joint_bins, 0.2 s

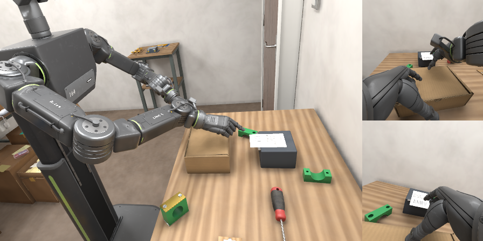R joints 63 24 -89 84 3 -53 116, 649 -21 114, 40 38 -83, 91 -30 30, 58, tips 13 -9 104, 13 86 105, 5 37 62, -8 34 55, -18 33 50. L joints 30 39 -56 118 18 -55 94, 488 36 120, 11 -65 -75, -98 -19 2, 53, tips 13 5 105, 13 -84 105, 5 -37 62, -8 -34 56, -18 -33 50. Torso joints 822. Base. Camera 673 -723 589, -23 83 -50, 97 17 -16

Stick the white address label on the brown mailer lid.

134 117 115 114 104 117 113 157 128 134 129 128 120 129 128 128 128 128 128 128 128 128 128 166 136 104 80 219 183 33 168 128 128 128 128 128 128 128 128 128 128 128 128 128 128 128 128 128 128 128
